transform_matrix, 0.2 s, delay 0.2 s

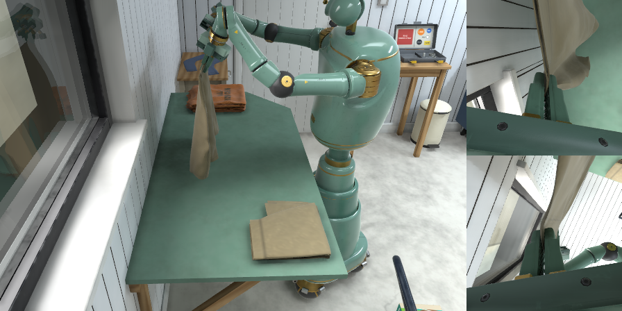R 616 -182 525, 29 89 -35, -82 3 -58, 4. L 621 161 523, 39 -19 -90, -81 39 -44, 3. Base. Camera 572 1532 1039, -3 -83 -55, -100 4 0
right matrix: 0.501 -0.816 0.288 0.616 -0.456 0.034 0.890 -0.182 -0.736 -0.577 -0.355 0.525; gripper: 0.004
left matrix: -0.432 -0.813 0.392 0.621 -0.902 0.386 -0.194 0.161 0.006 -0.437 -0.899 0.523; gripper: 0.003
base: 0.000 0.000 0.000

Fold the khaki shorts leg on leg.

right matrix: 0.502 -0.815 0.290 0.615 -0.458 0.034 0.888 -0.184 -0.734 -0.578 -0.357 0.525; gripper: 0.006
left matrix: -0.432 -0.812 0.393 0.621 -0.902 0.387 -0.191 0.162 0.003 -0.437 -0.900 0.523; gripper: 0.000
